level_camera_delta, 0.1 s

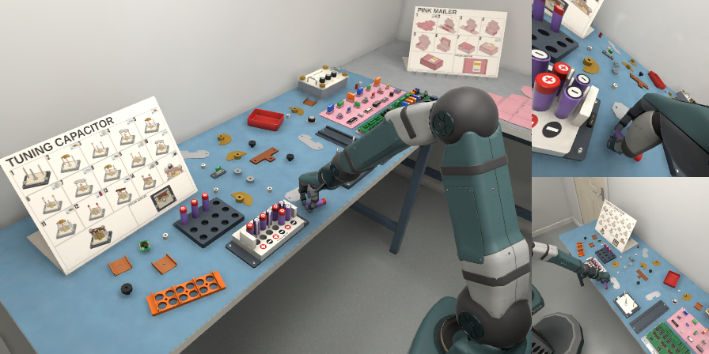R 141 782 903, -1 100 0, -45 -1 89, 6, tips 15 32 125, 15 62 126, 7 44 74. Base. Camera 797, 2 60 80, 100 -3 0

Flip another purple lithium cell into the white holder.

R500499500501499500498t500502500i500498500m500500499
